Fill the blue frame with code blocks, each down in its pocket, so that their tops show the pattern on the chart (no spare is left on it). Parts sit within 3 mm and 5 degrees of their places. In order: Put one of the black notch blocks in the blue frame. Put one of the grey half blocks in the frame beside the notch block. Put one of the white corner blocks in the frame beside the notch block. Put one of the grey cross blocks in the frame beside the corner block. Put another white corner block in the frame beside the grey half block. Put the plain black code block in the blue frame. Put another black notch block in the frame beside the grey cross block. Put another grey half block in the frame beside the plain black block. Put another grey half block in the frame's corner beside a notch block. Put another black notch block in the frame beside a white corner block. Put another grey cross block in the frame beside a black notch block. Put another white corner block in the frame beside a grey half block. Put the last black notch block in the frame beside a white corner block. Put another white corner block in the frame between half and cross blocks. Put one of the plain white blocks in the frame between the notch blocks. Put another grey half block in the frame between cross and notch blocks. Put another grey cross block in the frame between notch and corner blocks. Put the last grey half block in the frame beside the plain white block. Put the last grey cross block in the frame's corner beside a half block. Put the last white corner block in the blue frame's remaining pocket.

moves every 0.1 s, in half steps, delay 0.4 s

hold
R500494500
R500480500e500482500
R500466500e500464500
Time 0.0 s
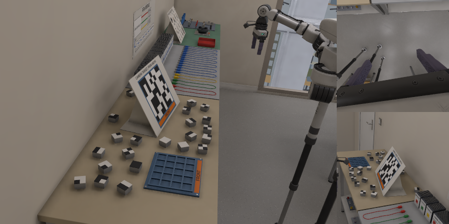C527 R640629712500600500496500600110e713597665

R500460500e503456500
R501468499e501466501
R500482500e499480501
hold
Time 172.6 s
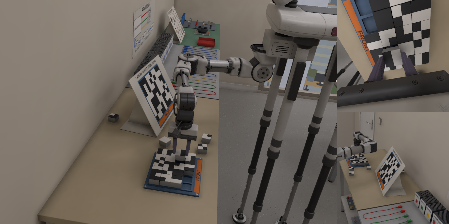C527 R527686518500600500401500515040e532621608

hold
hold
hold
R500498500
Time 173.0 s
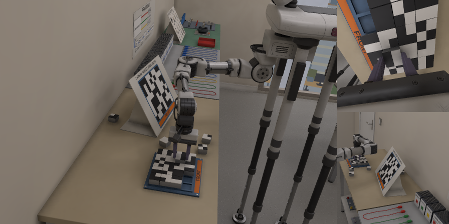C527 R527690518500600500401500515040e532624609

R500496500
R500496500
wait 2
R500508500
R500516500
R500516500
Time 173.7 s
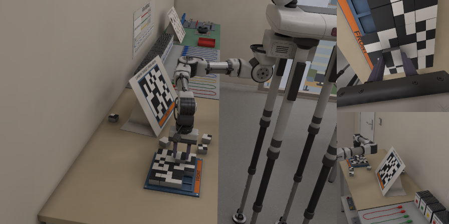C527 R527689518500600500401500515040e532623609

R500512500500500500515
hold
hold
hold
hold
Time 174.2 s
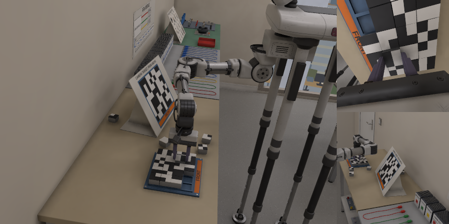C527 R527692518500600500401500515040e532625608

hold
R504480507500508500505e497486509
R515462516500522500500
R531456537500552500500e497470535
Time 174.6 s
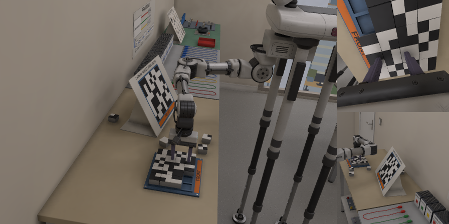C527 R527692518500600500401500515055e532625608

R547464558500578500500e496476557
R555474570500592500500e498480564
R559482572500596500500e500482568
R562496571501596499500e502490562
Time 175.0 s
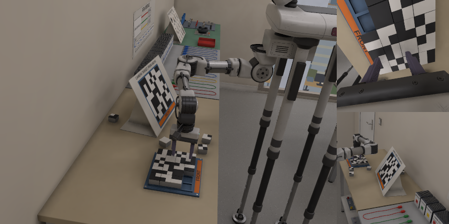C527 R529687520500600500403500525060e531623610

R560502570501596499500e504496561
R555510567501590499500e506498552
R550514561501582499500e506500549
R537520545501562499500
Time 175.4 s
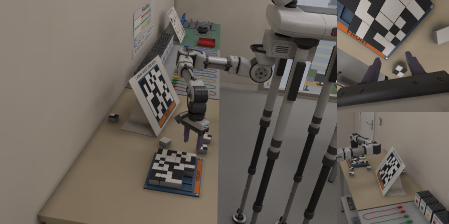C527 R541682534499600499438500578060e531618623

R525520529500540500500
R512514514500520500500
hold
hold
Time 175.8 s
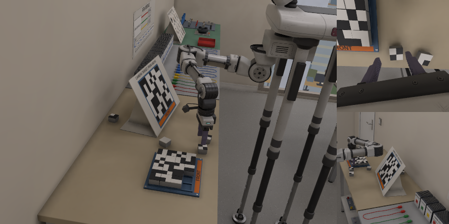C527 R552684547500600500494500600060e532617634

hold
R500522494500496500500
R498544490500494500500
R498552490
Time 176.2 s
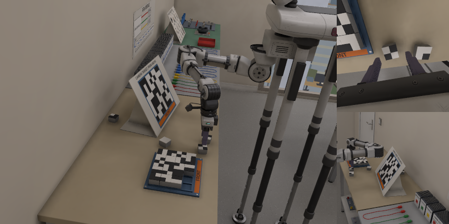C527 R554686549500600500507500600060e533619637

R497546497500500500460e498518493
R500530500500500500460
R500514500500500500460
R500504500
R500502500500500500460
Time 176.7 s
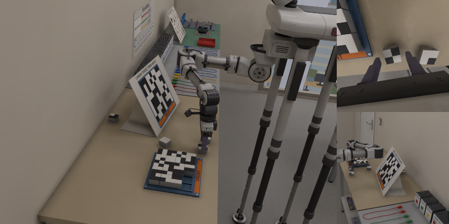C527 R554693548500600500504500600060e532623635

R500500500500500500490
R500500500500500500490
R500500500500500500490
hold
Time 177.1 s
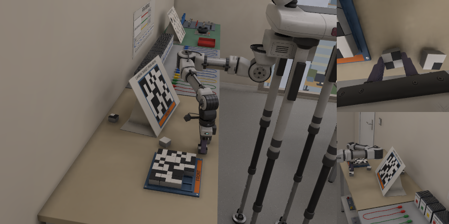C527 R554697548500600500504500600040e532624635

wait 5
R500478500
R497456492
R486442457500502500500
R474444416500504500500e493476422
R466456389500506500500e495480397
R463470381e500488391
R462482380499506501500e506496394
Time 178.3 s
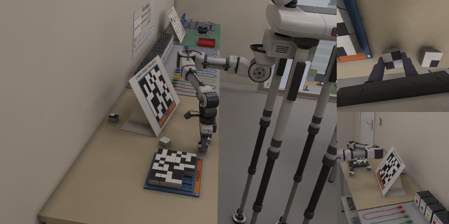C527 R553693547500600500504500600040e532622635

R460486378499506501500e513502392
R460492375497506500500e522504386
R462498377497506500500e529508387
R462504385499506501500e536506391
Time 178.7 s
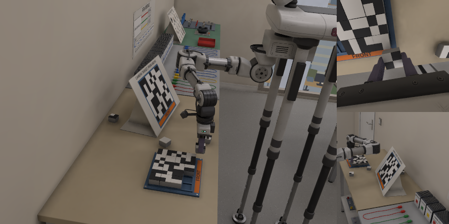C527 R547684528500600501507499600040e531619616

R465508396499504501500e540508398
R473516423497504503500
R483518451
R491514478
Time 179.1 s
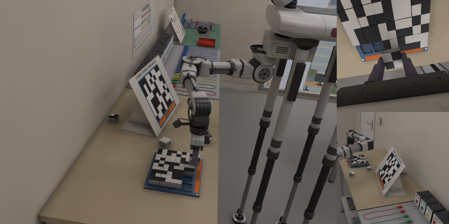C527 R539683503501600501512499599040e535619593

hold
R497502500500500500500
hold
hold
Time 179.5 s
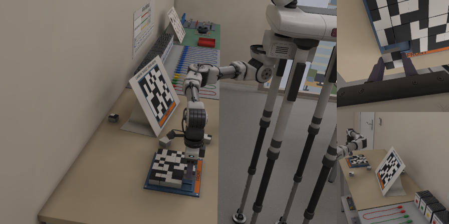C527 R533685487500600500515500599040e542622577

R501512501
R501526501500502500500
R499534501
R497534500
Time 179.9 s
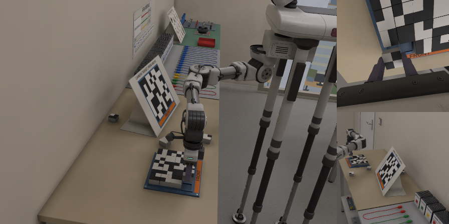C527 R533686486500600500515500599040e542622576

R497532500
R500528500
R499518499
R500512500500500500515
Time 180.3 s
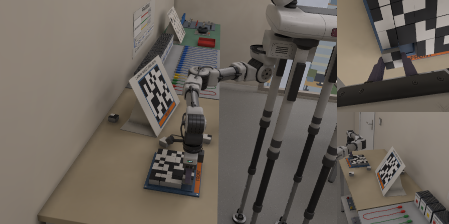C527 R533690486500600500515500599040e542625576

hold
hold
hold
hold
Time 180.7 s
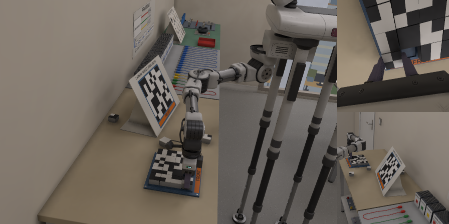C527 R533695486500600500515500599040e542627576

hold
hold
hold
R500476503500500500505e497482503
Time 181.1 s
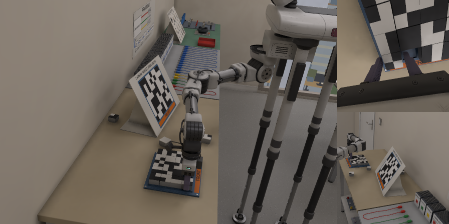C527 R533697486500600500515500599055e542628576

R505452513e491466516
R516442553500504500500e471462558
R532452598500506500500e454470602
R538468629501508501500e453472623
R543478636503508500500e463478624
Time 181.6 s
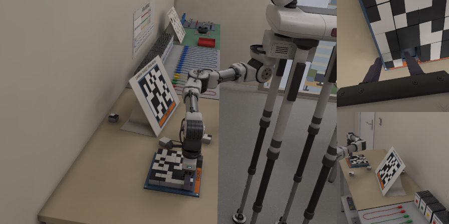C527 R533694486500600500515500599055e542627576

R546490638503508497500e473486625
R544490637501508499500e482490625
R544498637501508499500e492490623
R544500637501508499500e501490622
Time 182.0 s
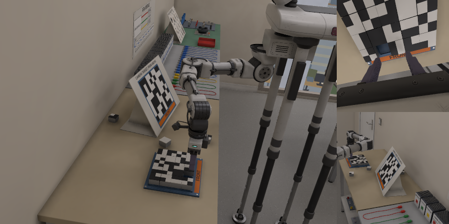C527 R539685506499600500520501598060e535620593

R544504637503508497500
R543504636501508499500
R541510629501508499500e527500618
R539514616503506500500e531496608
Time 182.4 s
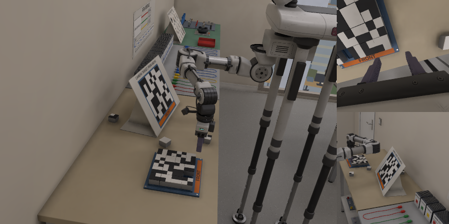C527 R548683533499600499525501597060e531617619

R530518588503504500500
R519520556501504499500
R508514527
hold
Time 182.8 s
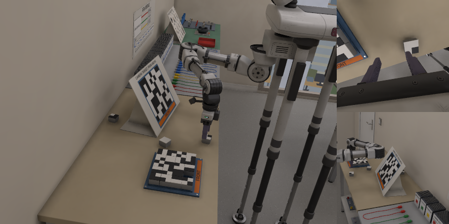C527 R557684560500600499530501595060e535617645

hold
R500500500
R500504500
R500520500
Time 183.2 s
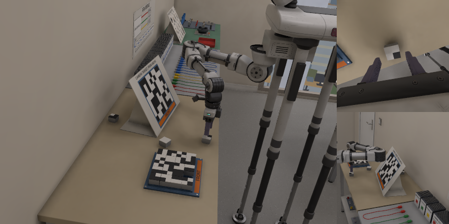C527 R561687570500600500532500595060e539618657

R499536499
R499536499
R499528499
R500516500
R500510500
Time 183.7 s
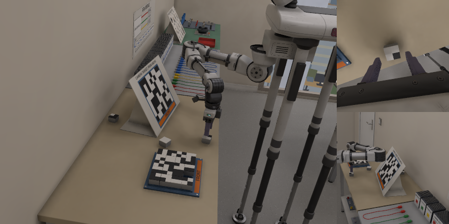C527 R561688570500600500532500595060e539619657

hold
hold
hold
R500500500500498500460
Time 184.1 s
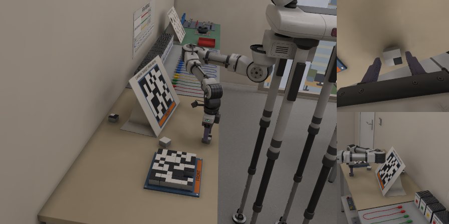C527 R560694569500600500532500595060e539622657

R500500500500498500460
R500500500500500500460
R500500500500500500460
R500500500500500500460
hold
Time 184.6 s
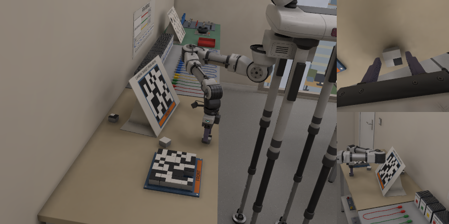C527 R561695569500600500532500595060e539623657

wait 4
R498476496e500482494
R495450485e495468490
R480440443500496500500e481470444
R464448398500492500500e468476402
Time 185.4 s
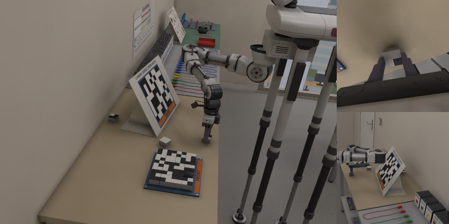C527 R561695569500600500532500595040e539623657

R454464367500490500500e466488372
R453472360500490500500e474492369
R453482360499492501500e484498370
R450488360499492501500e494502371
